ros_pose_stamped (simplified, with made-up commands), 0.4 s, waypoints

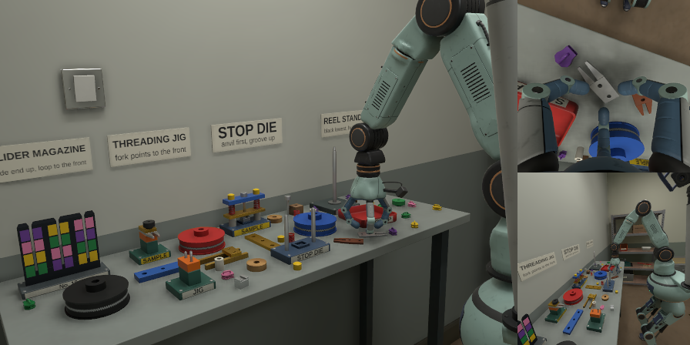R 348 -66 17, 0 0 -100, 38 92 0, 45, tips 0 -31 133, 26 15 133, -26 15 133. Base. Camera -243 922 414, 70 -69 -20, -71 -70 -4
pose: {position: {x: 0.3479, y: -0.0659, z: 0.0169}, orientation: {x: -0.194, y: -0.981, z: -0.001, w: 0.001}}
gripper: {position: 0.0448}
thumb: {thumb_x: 0.0000, thumb_y: -0.0307, thumb_z: 0.1329}
index: {index_x: 0.0261, index_y: 0.0151, index_z: 0.1327}
middle: {middle_x: -0.0263, middle_y: 0.0153, middle_z: 0.1329}
base: {forward: 0.0000, left: 0.0000, turn_left: 0.000}

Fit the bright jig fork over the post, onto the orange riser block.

pose: {position: {x: 0.3493, y: -0.0636, z: 0.0298}, orientation: {x: 0.031, y: -1.000, z: 0.000, w: 0.001}}
gripper: {position: 0.0454}
thumb: {thumb_x: 0.0000, thumb_y: -0.0305, thumb_z: 0.1329}
index: {index_x: 0.0264, index_y: 0.0154, index_z: 0.1326}
middle: {middle_x: -0.0275, middle_y: 0.0160, middle_z: 0.1331}
base: {forward: 0.0000, left: 0.0001, turn_left: 0.000}
